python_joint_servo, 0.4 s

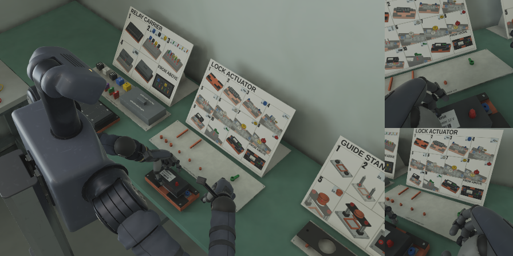R joints 22 57 -51 118 58 -35 42, 420 -112 122, -18 56 -81, 95 31 0, 15, tips 17 26 106, 17 68 108, 6 43 74, -10 40 66, -22 39 59. L joints -4 31 -46 129 -8 -65 77, 366 52 78, 9 -45 -89, -98 -17 -1, 46, tips 15 -5 124, 15 -89 125, 7 -43 74, -10 -40 64, -21 -39 59. Torso joints 846. Camera -113 -804 1388, 38 56 -73, 82 -57 -1
right.servo_j([0.376, 0.994, -0.892, 2.065, 1.008, -0.615, 0.726])
right.gripper.move(0.015)
right.move_thumb(0.017, 0.026, 0.106)
right.move_index(0.017, 0.068, 0.108)
right.move_middle(0.006, 0.043, 0.074)
right.move_ring(-0.010, 0.040, 0.066)
right.move_little(-0.022, 0.039, 0.059)
left.servo_j([-0.071, 0.543, -0.799, 2.251, -0.133, -1.131, 1.352])
left.gripper.move(0.046)
left.move_thumb(0.015, -0.005, 0.124)
left.move_index(0.015, -0.089, 0.125)
left.move_middle(0.007, -0.043, 0.074)
left.move_ring(-0.010, -0.040, 0.064)
left.move_little(-0.021, -0.039, 0.059)
torso.move(0.846)

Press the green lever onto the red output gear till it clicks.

right.move_thumb(0.018, 0.025, 0.106)
right.move_index(0.017, 0.068, 0.107)
right.move_middle(0.006, 0.044, 0.074)
right.move_little(-0.021, 0.039, 0.059)
left.servo_j([-0.060, 0.542, -0.794, 2.284, -0.116, -1.170, 1.340])
left.move_middle(0.007, -0.044, 0.074)
left.move_ring(-0.010, -0.040, 0.066)
